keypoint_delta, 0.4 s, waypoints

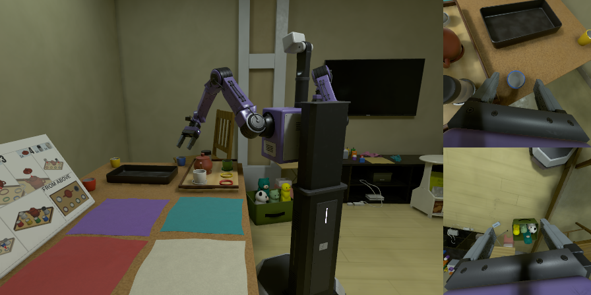R 691 152 1781, 0 100 0, -94 0 -35, 94. L -216 303 1376, -40 74 -53, -80 0 61, 73. Base. Camera 410, 0 22 98, 100 1 0

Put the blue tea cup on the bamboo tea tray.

R500500500 L479567476503500497496500502 B500500500
